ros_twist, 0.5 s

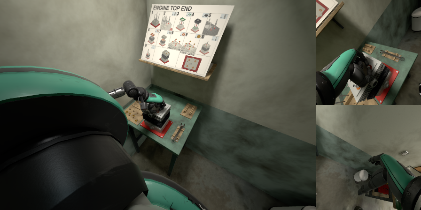R 378 -440 493, 0 0 -100, 100 0 0, 96, tips 15 -12 123, 21 106 124, 4 106 125, -13 107 122, -28 104 102. L 353 330 186, 6 -4 -100, -93 35 -7, 5, tips 18 -32 107, 18 -60 108, 6 -44 67, -10 -41 60, -21 -41 54. Base. Head 43 45. Camera 64 55 641, 51 48 -71, 68 -73 -1

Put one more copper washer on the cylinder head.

right_twist: {linear: {x: 0.000, y: 0.000, z: 0.000}, angular: {x: 0.00, y: 0.00, z: 0.00}}
right_gripper: {position: 0.096}
right_thumb: {thumb_x: 0.000, thumb_y: 0.000, thumb_z: 0.000}
right_index: {index_x: 0.000, index_y: 0.000, index_z: 0.000}
right_middle: {middle_x: 0.000, middle_y: 0.000, middle_z: 0.000}
right_ring: {ring_x: 0.000, ring_y: 0.000, ring_z: 0.000}
right_little: {little_x: 0.000, little_y: 0.000, little_z: 0.000}
left_twist: {linear: {x: 0.000, y: 0.000, z: -0.003}, angular: {x: 0.00, y: 0.00, z: 0.00}}
left_gripper: {position: 0.007}
left_thumb: {thumb_x: 0.001, thumb_y: 0.006, thumb_z: 0.002}
left_index: {index_x: -0.002, index_y: -0.012, index_z: 0.004}
left_middle: {middle_x: 0.000, middle_y: 0.001, middle_z: 0.000}
left_ring: {ring_x: -0.001, ring_y: 0.001, ring_z: 0.000}
left_little: {little_x: 0.000, little_y: -0.001, little_z: -0.001}
cmd_vel: {linear: {x: 0.000, y: 0.000}, angular: {z: 0.000}}
head: {pan: 0.00, tilt: 0.00}
